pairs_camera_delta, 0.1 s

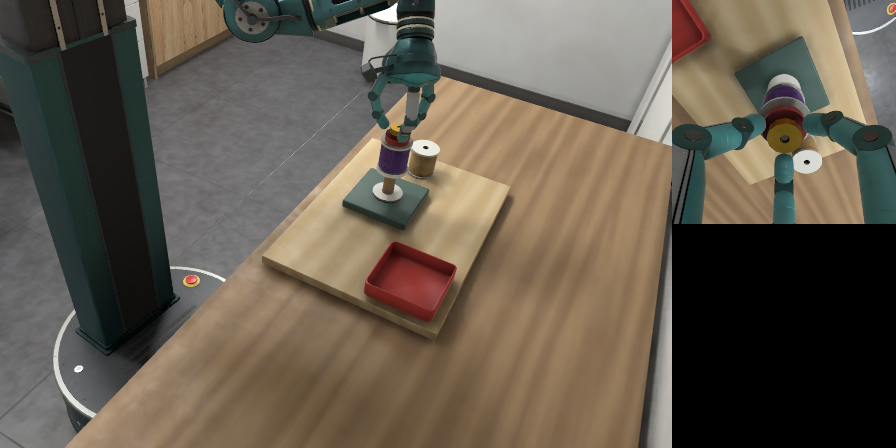R 113 -173 1019, -9 75 65, -9 -66 75, 39, tips 0 -27 153, 24 14 153, -24 14 153. Base. Camera 1520, 9 -75 -65

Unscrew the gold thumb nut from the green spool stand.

position x=+0 y=+2 z=+2 rotation rx=+0.0 ry=+0.0 rz=-0.1 grip=-26 thumb thumb_x=+0 thumb_y=+8 thumb_z=+0 index index_x=-8 index_y=-5 index_z=-1 middle middle_x=+8 middle_y=-5 middle_z=-1 | base forward=+0 left=+0 turn_left=+0.0
